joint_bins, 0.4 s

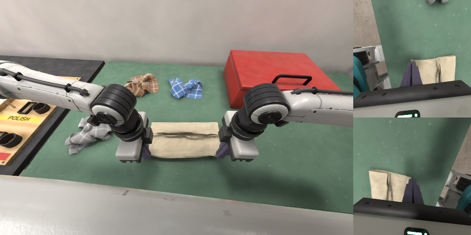R joints 82 44 -91 131 83 -86 -7, 308 -133 833, -3 4 -100, -100 -7 3, 2. L joints 91 42 -100 137 84 -81 9, 278 127 834, -3 -4 -100, 100 8 -3, 2. Torso joints 309. Base. Head 6 54. Camera 142 7 1268, 58 6 -81, 10 -99 0

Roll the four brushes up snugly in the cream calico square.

144 123 147 99 171 110 105 1 145 128 151 98 180 109 96 0 128 128 128 128 128 128
